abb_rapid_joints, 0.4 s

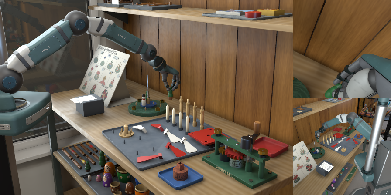R joints -40 51 70 17 14, 610 497 132, -3 16 -99, 87 49 5, 6, tips 15 36 125, 24 57 126, 6 58 125. Torso joints 637. Base. Camera 822 -1175 637, -19 93 -31, 98 19 -3
MoveAbsJ [-40.4,51.3,70.5,17.3,13.6], vmax, fine, tool0;
g_MoveTo 6.2;
Set_thumb [14.7,36.1,124.8];
Set_index [24.4,57.1,126.4];
Set_middle [6.2,57.5,124.9];
Set_torso [636.9];
Set_base [0.0,0.0,0.0];

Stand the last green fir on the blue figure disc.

MoveAbsJ [-47.1,46.0,82.0,11.2,13.1], vmax, fine, tool0;
g_MoveTo 0.0;
Set_thumb [17.6,48.8,120.9];
Set_index [22.3,48.6,123.5];
Set_middle [5.7,53.1,122.5];
